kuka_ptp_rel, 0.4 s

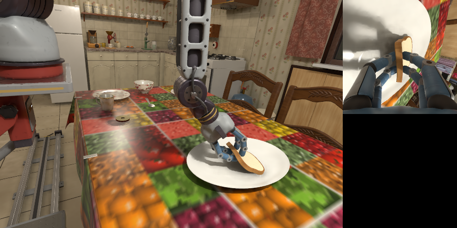R joints 35 61 116 -17 -38 1, 733 -314 54, 62 -21 -76, 71 -25 65, 7, tips 18 -12 147, 18 11 146, -18 11 146, -18 -12 146. Torso joints 529. Base. Camera 311 -663 369, 44 81 -37, 89 -45 6

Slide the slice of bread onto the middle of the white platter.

PTP_REL {A1 0.18, A2 2.38, A3 0.39, A4 1.13, A5 -3.81, A6 -1.78}
GRIP(6.1)
